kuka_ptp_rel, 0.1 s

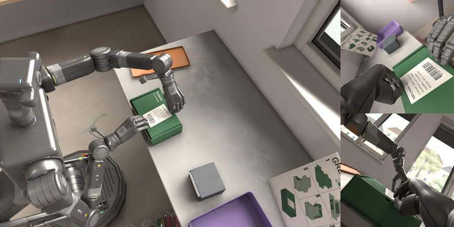R joints 13 12 -41 141 -34 -55 33, 451 -30 839, 76 19 -62, 60 14 78, 0, tips 16 51 118, 21 63 125, 4 63 126, -12 63 122, -28 65 110. L joints 92 14 -64 65 94 -76 -38, 602 -19 848, 0 -1 -100, -9 100 -1, 0, tips 19 -42 122, 21 -54 123, 4 -58 125, -12 -59 121, -28 -62 109. Torso joints 147. Base. Camera 350 -543 1817, 21 45 -87, 91 -41 1

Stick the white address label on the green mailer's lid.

R: PTP_REL {A1 2.17, A2 -0.33, A3 -0.04, A4 0.52, A5 1.58, A6 -2.38, A7 -0.84}
R: GRIP(49.8)
R: SET_thumb({thumb_x 1.0, thumb_y -0.6, thumb_z 0.0})
